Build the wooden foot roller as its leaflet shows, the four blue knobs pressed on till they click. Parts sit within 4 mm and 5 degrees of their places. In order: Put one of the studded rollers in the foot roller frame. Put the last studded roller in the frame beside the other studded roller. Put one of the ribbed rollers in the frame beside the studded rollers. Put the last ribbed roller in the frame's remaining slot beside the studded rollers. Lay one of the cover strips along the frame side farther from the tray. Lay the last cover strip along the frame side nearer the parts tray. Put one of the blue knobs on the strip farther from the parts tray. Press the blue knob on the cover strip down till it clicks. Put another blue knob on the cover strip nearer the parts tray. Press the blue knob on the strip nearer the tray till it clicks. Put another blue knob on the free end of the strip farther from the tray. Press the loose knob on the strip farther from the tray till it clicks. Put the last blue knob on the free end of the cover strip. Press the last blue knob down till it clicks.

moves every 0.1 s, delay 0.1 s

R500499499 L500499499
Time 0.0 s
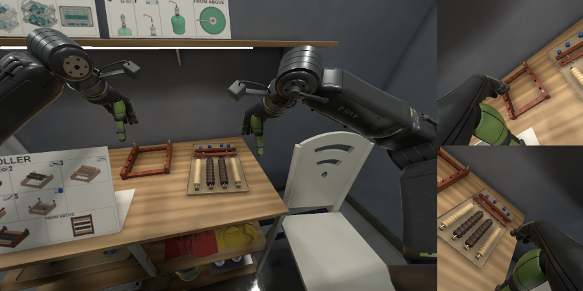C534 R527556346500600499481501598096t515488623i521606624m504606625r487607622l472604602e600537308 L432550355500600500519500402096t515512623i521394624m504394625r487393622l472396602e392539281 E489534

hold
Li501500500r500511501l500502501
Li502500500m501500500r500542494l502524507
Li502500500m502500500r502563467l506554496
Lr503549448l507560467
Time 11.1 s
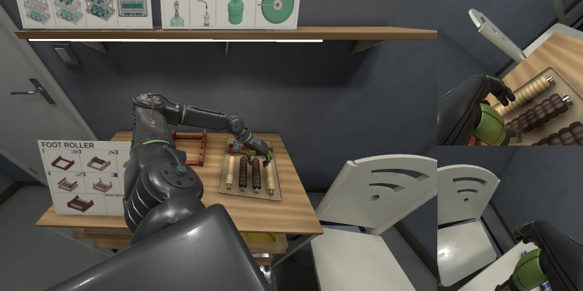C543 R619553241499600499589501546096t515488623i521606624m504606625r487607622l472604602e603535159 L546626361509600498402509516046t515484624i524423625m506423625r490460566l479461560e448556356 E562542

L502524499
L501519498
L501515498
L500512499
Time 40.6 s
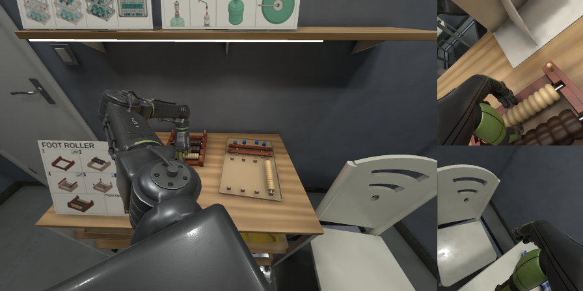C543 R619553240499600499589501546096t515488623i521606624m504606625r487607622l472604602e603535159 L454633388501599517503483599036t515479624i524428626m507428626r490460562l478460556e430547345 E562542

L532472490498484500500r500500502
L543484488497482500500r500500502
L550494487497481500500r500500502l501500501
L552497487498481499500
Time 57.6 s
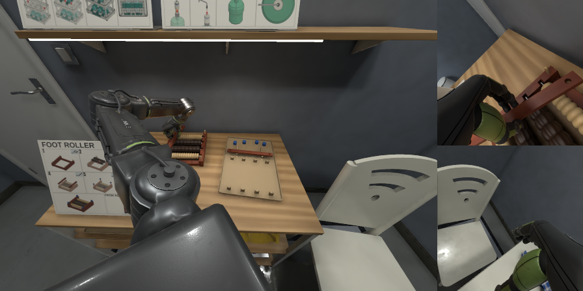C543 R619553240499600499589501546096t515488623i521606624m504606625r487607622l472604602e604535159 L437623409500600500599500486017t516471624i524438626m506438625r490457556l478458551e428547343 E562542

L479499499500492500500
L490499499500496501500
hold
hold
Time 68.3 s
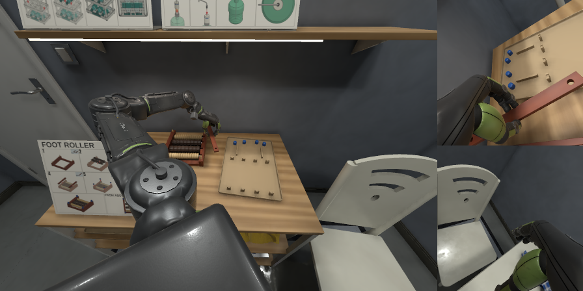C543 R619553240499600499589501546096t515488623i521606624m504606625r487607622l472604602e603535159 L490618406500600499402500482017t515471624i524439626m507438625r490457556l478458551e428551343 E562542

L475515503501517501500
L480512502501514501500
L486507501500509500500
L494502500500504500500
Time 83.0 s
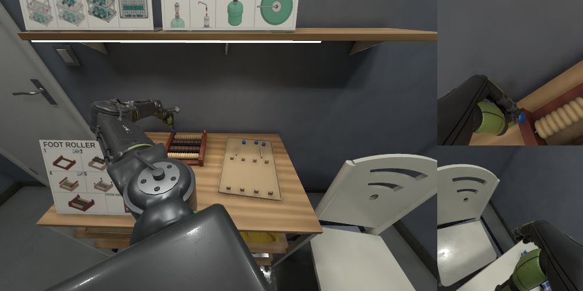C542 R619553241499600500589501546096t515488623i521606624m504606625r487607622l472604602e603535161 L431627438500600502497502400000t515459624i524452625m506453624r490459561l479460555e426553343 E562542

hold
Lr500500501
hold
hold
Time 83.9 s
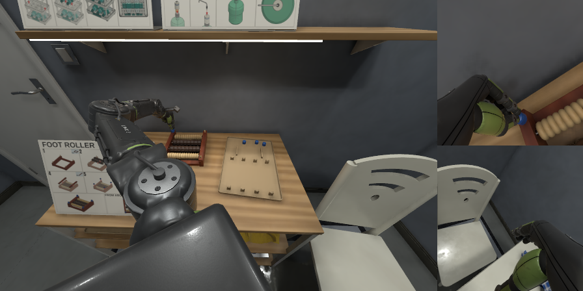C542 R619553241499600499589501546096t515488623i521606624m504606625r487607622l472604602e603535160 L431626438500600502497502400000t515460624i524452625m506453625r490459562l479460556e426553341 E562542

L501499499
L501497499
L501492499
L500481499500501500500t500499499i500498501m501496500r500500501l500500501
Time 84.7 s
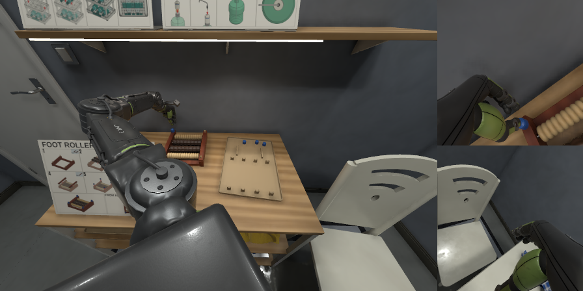C543 R619553240500600499589501546096t515488623i521606624m504606625r487607622l472604602e604535159 L440617436501600502484502401023t515473624i524436626m506435625r490459565l478461559e424550339 E562542

L556503493500518500500i499494499
L556505493500518500500
L557505492499517500500
L556505492499515500500
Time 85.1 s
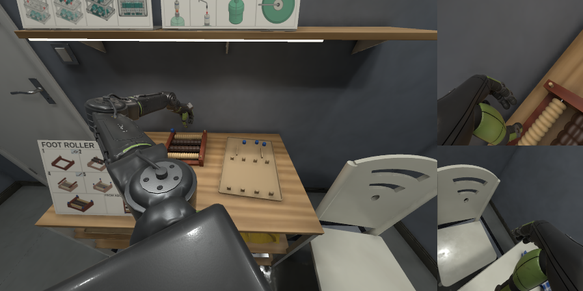C543 R619553240499600499589501546096t515488623i521606624m504606625r487607622l472604602e603535159 L464619433500600501458501409031t515476624i523430625m507430625r490459566l479461559e427551342 E562542

L556505492500515500500
L555505492500514500500
L555506492500513500500
L556506492500512500500
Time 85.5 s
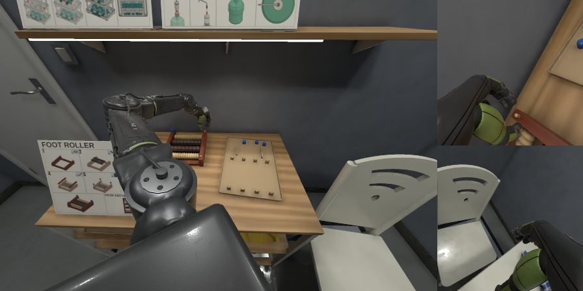C543 R619553240499600499589501546096t515488623i521606624m504606625r487607622l472604602e603535159 L488622430500600500440500420032t515476624i523430625m507430625r490459566l479461559e435552349 E562542

L556505492500512500500
L555505492500511500500
L555505492500509500500
L555505492500508500500
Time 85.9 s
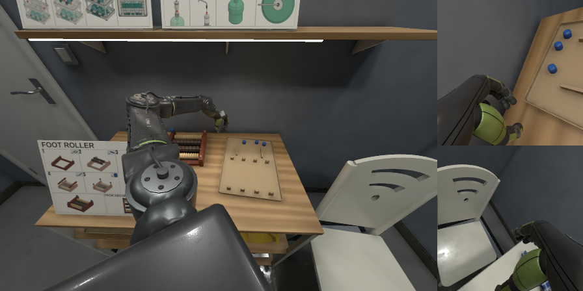C543 R619553240499600499589501546096t515488623i521606624m504606625r487607622l472604602e603535159 L512625426500600500428500431032t515476624i523430625m507430625r490459566l479461559e447554355 E562542

L554505492500508500500
L552506493500507500500
L548506493501506500500e535503510
L536505494501505500500
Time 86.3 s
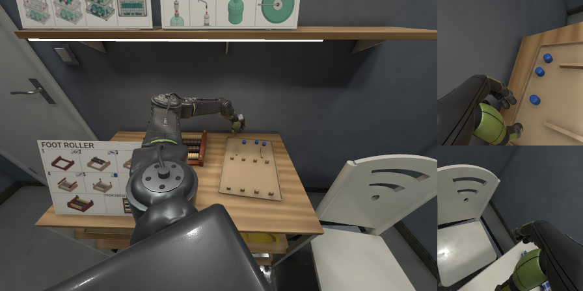C543 R619553240499600499589501546096t515488623i521606624m504606625r487607622l472604602e603535159 L534628423499600500421499439032t515476624i523430625m507430625r490459566l479461559e462556360 E562542

L524503496
L511502497500501500500
hold
hold
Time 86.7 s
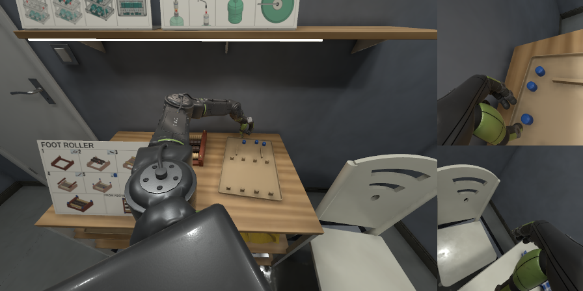C543 R619553240499600499589501546096t515488623i521606624m504606625r487607622l472604602e603535159 L541629422499600500419499441032t515476624i523430625m507430625r490459566l479461559e468557361 E562542

hold
L499505499500500499500
L498512499
L499518499
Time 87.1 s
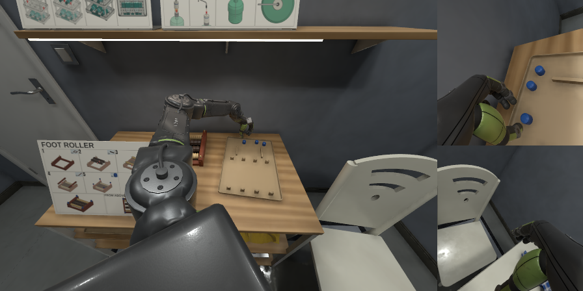C543 R619553240499600499589501546096t515488623i521606624m504606625r487607622l472604602e603535159 L541632423500600500419500441032t515476624i523430625m507430625r490459566l479461559e468558361 E562542

L500520499
L499519499
L500515499
L500511499
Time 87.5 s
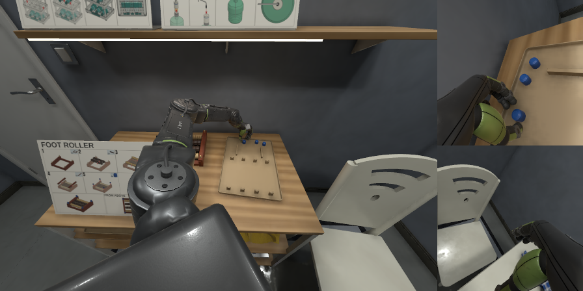C543 R619553240499600499589501546096t515488623i521606624m504606625r487607622l472604602e603535159 L541641422500600499419500441032t515476624i523430625m507430625r490459566l479461559e471562361 E562542

L499508498
L499504498
hold
L500498499
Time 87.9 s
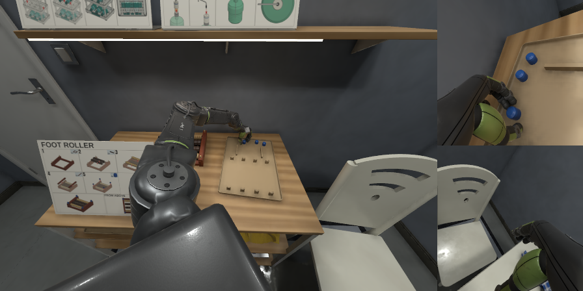C543 R619553240499600499589501546096t515488623i521606624m504606625r487607622l472604602e603535159 L541644422500600500419500441032t515476624i523430625m507430625r490459566l479461559e472563361 E562542

Lt500495500i500505500m500505500
hold
Li500505500m500505500
Lt500496500i500505500m500505500
Li500505500m500505500
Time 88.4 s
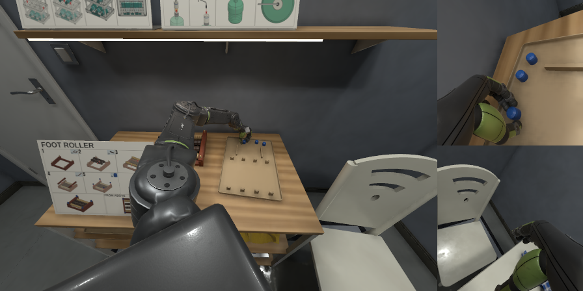C543 R619553240499600499589501546096t515488623i521606624m504606625r487607622l472604602e603535159 L541644422500600500419500441020t515471624i524436625m507437625r490459566l479461559e472563361 E562542

Lt500497500i500505500m500505500
Lt500501500i500501500m500503500
Lt500495499i500502499m500502499
Lt501489497i499503498m499503498r500500498l500499498
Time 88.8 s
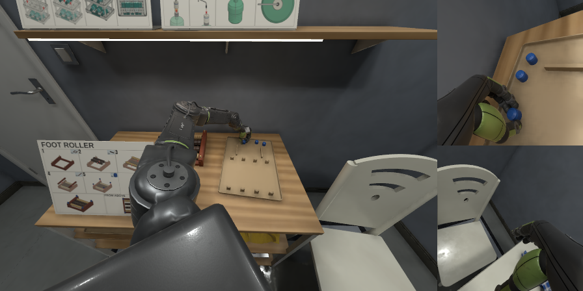C543 R619553240499600499589501546096t515488623i521606624m504606625r487607622l472604602e603535159 L541644422500600500419500441017t515471624i524439625m507440626r490459566l479461559e472563361 E562542

Lt501486496i499505498m499505497r500500497l501500497
L500496499r500500497l501499497
L500486499501499500500i499507499m500506498r500500497l501499498
L499474499501498499500i499507498r500500497l500500498
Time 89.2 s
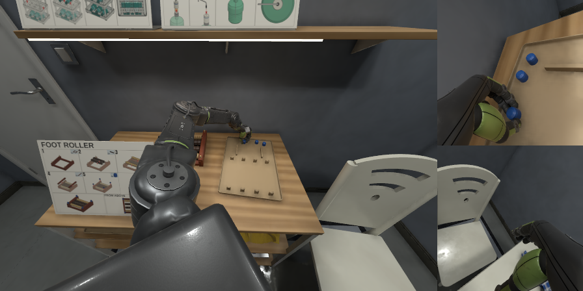C543 R619553240499600499589501546096t515488623i521606624m504606625r487607622l472604602e603535159 L541642422500600500419500441014t516469624i524439625m506440625r490459562l479460556e471562361 E562542

L494462499500493499500t500491497i499506498m500505498r500500497l500500498
L488456501500489500500t500493498i499505498m500504498r500500497l500500498
L473465504500487500500t500491498l500499498
L458479506500487500500t500489497r500499498l500499498
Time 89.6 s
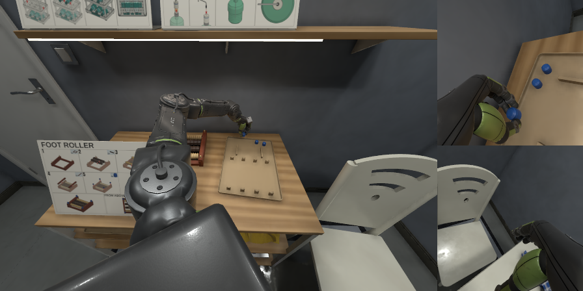C543 R619553240499600499589501546096t515488623i521606624m504606625r487607622l472604602e603535159 L535626424501600501428501430015t515470624i523439625m506440625r490460559l479460553e461555360 E562542

L450489508499486500500t500488497i499506498m500504498r500499498l500499498
L449494509499486500500m500505498
L448497509500487500500t501489497r499499499l500499499
L449497508500487500500
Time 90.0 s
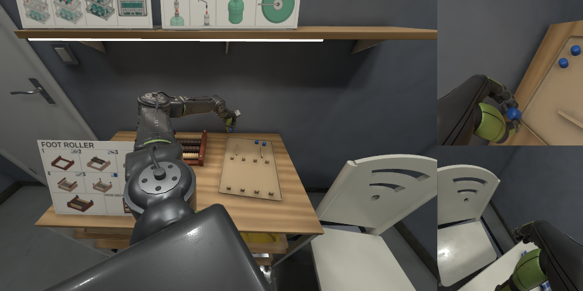C543 R619553240499600499589501546096t515488623i521606624m504606625r487607622l472604602e603535159 L513623428501600500444500417015t515469624i523439625m506440625r490458557l478458551e447554355 E562542

L449496508500487500500
L449497508500487501500
L451497508500487501500
Re500499501 L456497507500488500500e484502490
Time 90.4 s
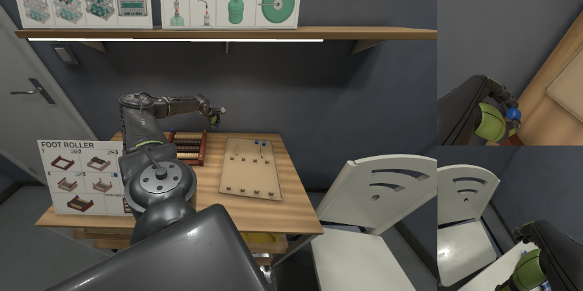C543 R619553240499600499589501546096t515488623i521606624m504606625r487607622l472604602e603535159 L491623432500600500462500408015t515469624i523439625m506440625r490458556l478458551e438553351 E562542

L466497506500491500500
L477498504500494500500
L489498501
L497498499
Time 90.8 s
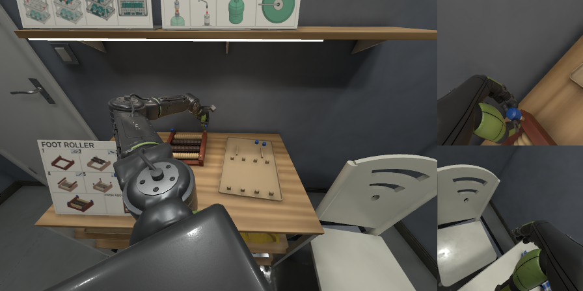C543 R619553240499600499589501546096t515488623i521606624m504606625r487607622l472604602e603535159 L481622434501600500471500404015t515469624i523439625m506440625r490458556l478458551e435553348 E562542

hold
L500499499
L500500499
L500505501
L499511502
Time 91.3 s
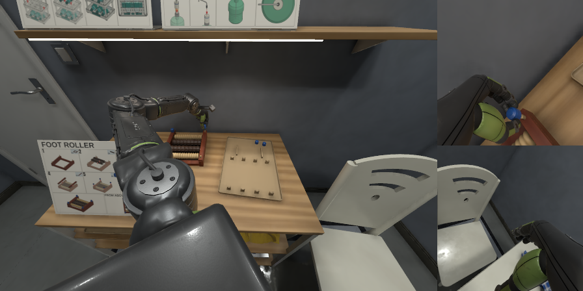C543 R619553240499600499589501546096t515488623i521606624m504606625r487607622l472604602e603535159 L481623434500600500471500404015t515469624i523439625m506440625r490458556l478458551e435553349 E562542

L499512502
L500509500
L501507499
L500506498501499500500
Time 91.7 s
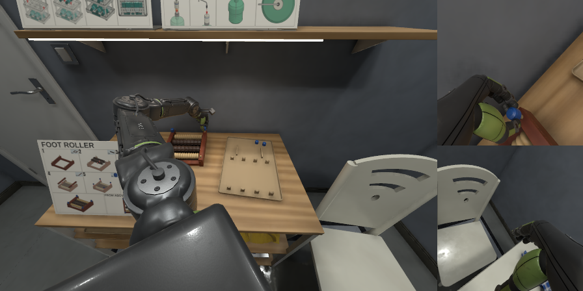C543 R619553240499600499589501546096t515488623i521606624m504606625r487607622l472604602e603535159 L480628435500600500471500404015t515469624i523439625m506440625r490458556l478458551e437553350 E562542

L500506499
L499506499t501488496r500499499
Lt501490498i500505499m500504499
L500500499t500492498i500504499m500503499
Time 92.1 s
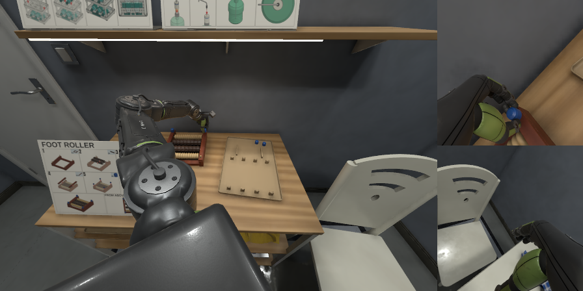C543 R619553241499600499589501546096t515488623i521606624m504606625r487607622l472604602e603535159 L480631435501600501471501404014t515469624i523439625m506440625r490458556l478458551e438554350 E562542

Lt500490498i499505499
Lt500489497m499504498
Lt500491498i499504499m500503499
Lt500497499i500502499m500501499
Lt500501500i500499500m500499500
Lt500503500i500497500m500497500
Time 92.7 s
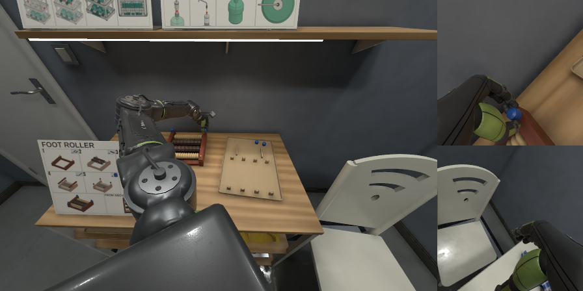C543 R619553241499600499589501546096t515488623i521606624m504606625r487607622l472604602e603534159 L480631435501600501471501404016t515470624i524439625m506440625r490457556l478458551e438554351 E562542

Lt500505500i500495500m500495500
Lt500506500i500494500m500493500r500502504l501502503
Lt500506500r500501504l500501503
Lr500502507l500501504
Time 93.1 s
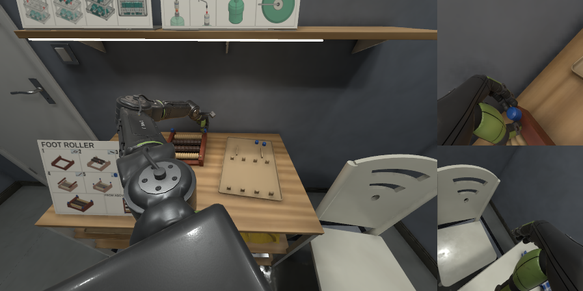C543 R619553240499600499589501546096t515488623i521606624m504606625r487607622l472604602e603535159 L480631435500600500471501404027t515475624i524433625m506433625r490459558l478459553e438554350 E562542

L500497499r500501505
L500493499t500498500r500501504
L500487499t500495500i500505500m500505500r500500503l501501504
L500484499
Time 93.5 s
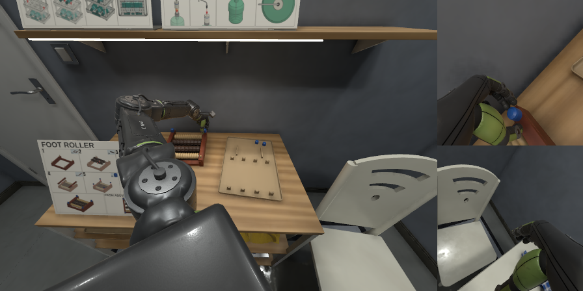C543 R619553240499600499589501546096t515488623i521606624m504606625r487607622l472604602e603535159 L480629435500600500471500404030t515476624i524432625m506432625r490460564l478460556e437553350 E562542

L500484499t500496500i500506500m500505500
L500489499t500496500i500506500m500505500
Li500506500m500505500
Lt500496500i500506500m500505500
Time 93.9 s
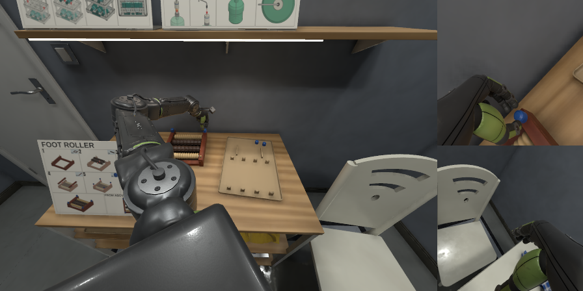C543 R619553240499600499589501546096t515488623i521606624m504606625r487607622l472604602e603535159 L480624435500600501471501404016t515471624i524440626m506439625r490460566l479460559e436553349 E562542

Lt500496500i500506500m500505500
L500500499t500496500i500506500m500505500
Lt500496500i500505499m500505500
L500500499t500496500m500505500
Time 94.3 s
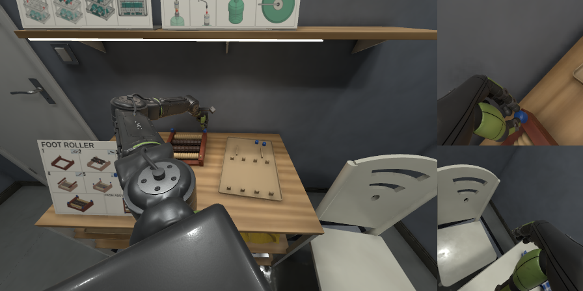C543 R619553240499600499589501546096t515488623i521606624m504606625r487607622l472604602e603535159 L480625435500600500471501404005t516466624i524447626m506446625r490460566l479460559e436553349 E562542

L501500499t499496500i500502500
L500502499t499496500
L500503499t500496500
L500505498t500495500
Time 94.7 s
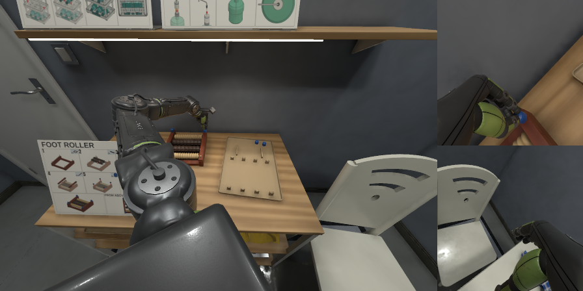C543 R619553240499600499589501546096t515488623i521606624m504606625r487607622l472604602e603535159 L481626435501600501471501404000t515462624i524450626m506450625r490460566l479460559e436553349 E562542

L499508498t500497499i499501499m500501500
L499510498499500501500t501487495i498506497m499505498r500500498l500500499
L499512498t502481492i497511496m499508497r500500497l500500497
L499514498t502487496i498507498m500505499r500500497
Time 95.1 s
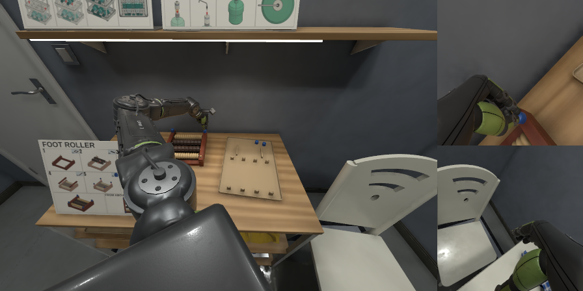C542 R619553241499600500589501546096t515488623i521606624m504606625r487607622l472604602e603535160 L481626436501600501471501404000t514460624i523451625m506452624r490460565l479460559e437553351 E562542

L498515499t501493498i499504499m500502500r500500497l500500498
Lr500499498
hold
hold
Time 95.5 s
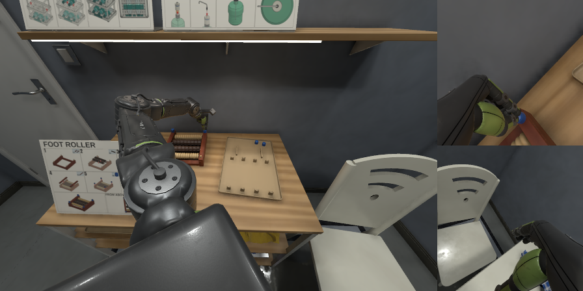C542 R619553241499600500589501546096t515488623i521606624m504606625r487607622l472604602e603535161 L481626437501600501471502404000t514460624i523453625m506453623r490459561l478460556e437553352 E562542

L498504499
L498492499i499502499m500501500r500500501
L499480500500501500500t501499499i500497501m501496501r500500502l501500501
L502471498501503500500t501508500i502487502m501486501l500500502
